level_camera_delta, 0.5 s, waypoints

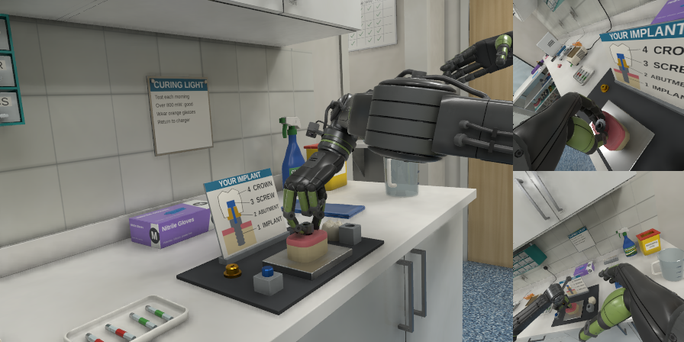R 460 -65 870, -75 45 -48, -53 2 85, 96, tips 15 -12 123, 21 106 124, 4 106 125, -13 107 122, -28 104 102. L 79 213 721, 0 100 0, 88 0 47, 18, tips 15 -29 124, 24 -64 125, 6 -62 125, -10 -40 59, -21 -40 54. Camera 292, -1 14 99, 100 7 0

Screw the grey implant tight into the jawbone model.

R500500499500500500500 L498501498501619499485t501491498i499505499m500504498r499499498l500498497
